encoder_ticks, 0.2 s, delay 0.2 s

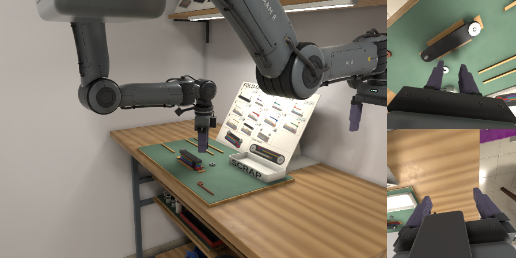R joints 39 -3 -5 61 2 -100 3, 636 -194 224, 0 0 -100, 0 -100 0, 94. L joints -3 -1 7 95 -7 -93 -40, 414 274 78, 0 -1 -100, 65 76 -1, 35. Torso joints 650. Base. Camera -161 -628 452, 49 83 -28, 86 -51 0
2491,2013,1996,2744,2076,908,2083,94,2015,2037,2122,3133,1964,995,1593,35,650,0,0,2048

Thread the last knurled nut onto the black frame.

2491,2013,1996,2744,2076,907,2083,94,2047,2044,2021,3072,2226,1025,1978,35,650,0,0,2048
